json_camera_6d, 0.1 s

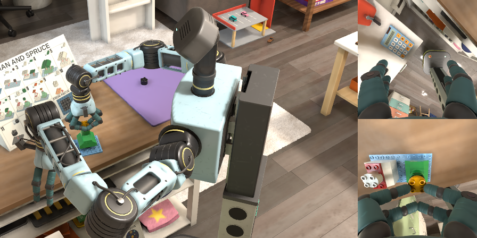R -334 37 1725, -1 80 60, 94 -20 27, 20, tips 18 -18 108, 19 18 109, -19 6 108, -19 -5 108. L -330 167 1276, -3 77 63, 27 -60 75, 112, tips 19 66 131, 19 -66 131, -19 -66 131, -19 66 131. Base. Camera 1231, 3 -78 -63
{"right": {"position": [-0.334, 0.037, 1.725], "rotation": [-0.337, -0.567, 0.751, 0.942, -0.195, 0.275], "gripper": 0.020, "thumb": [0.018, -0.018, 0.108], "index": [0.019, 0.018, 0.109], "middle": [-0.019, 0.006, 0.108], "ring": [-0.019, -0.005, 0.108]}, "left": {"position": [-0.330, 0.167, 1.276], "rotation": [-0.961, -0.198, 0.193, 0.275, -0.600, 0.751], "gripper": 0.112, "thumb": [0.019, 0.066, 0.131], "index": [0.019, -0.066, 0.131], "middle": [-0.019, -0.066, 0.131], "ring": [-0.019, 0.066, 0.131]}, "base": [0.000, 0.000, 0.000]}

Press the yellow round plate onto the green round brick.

{"right": {"position": [-0.334, 0.043, 1.729], "rotation": [-0.321, -0.515, 0.795, 0.947, -0.191, 0.258], "gripper": 0.005, "thumb": [0.018, -0.014, 0.106], "index": [0.019, 0.010, 0.104], "middle": [-0.019, 0.000, 0.104], "ring": [-0.019, 0.001, 0.104]}, "left": {"position": [-0.330, 0.167, 1.277], "rotation": [-0.961, -0.197, 0.194, 0.275, -0.599, 0.752], "gripper": 0.112, "thumb": [0.019, 0.066, 0.131], "index": [0.019, -0.066, 0.131], "middle": [-0.019, -0.066, 0.131], "ring": [-0.019, 0.066, 0.131]}, "base": [0.000, 0.000, 0.000]}
